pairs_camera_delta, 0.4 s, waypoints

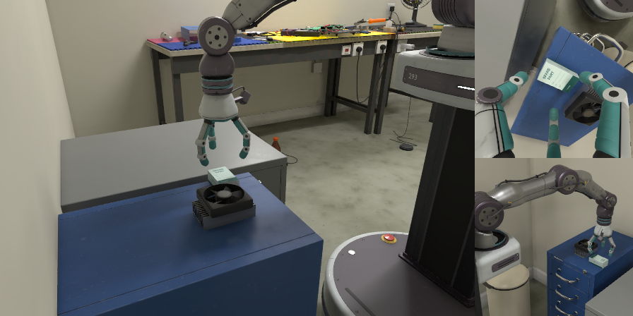R -35 -12 729, 2 91 41, 39 37 -84, 78, tips 0 -46 123, 40 23 123, -40 23 123. Camera 983, -2 -91 -41

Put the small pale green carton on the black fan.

position x=-4 y=+52 z=+26 rotation rx=+0.0 ry=-1.5 rz=-0.7 grip=+1 thumb thumb_x=+0 thumb_y=+0 thumb_z=+0 index index_x=+0 index_y=+0 index_z=+0 middle middle_x=+0 middle_y=+0 middle_z=+0
